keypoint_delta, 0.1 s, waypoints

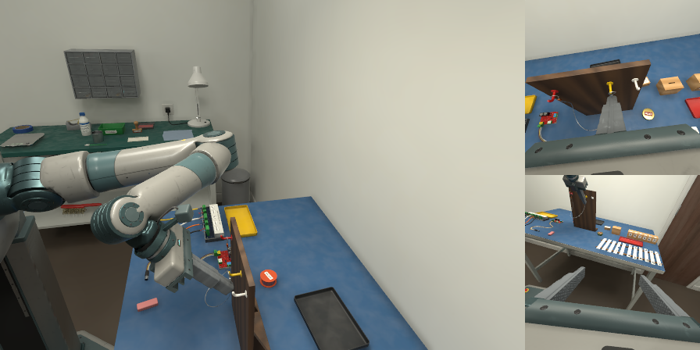R -547 525 -58, 80 47 37, 42 -1 -91, 128. L -61 495 460, 64 75 17, 25 0 -97, 0. Camera 723, 1 45 89, 100 -3 0

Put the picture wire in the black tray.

R500500500500501500500500500 L482491495501499500501499500
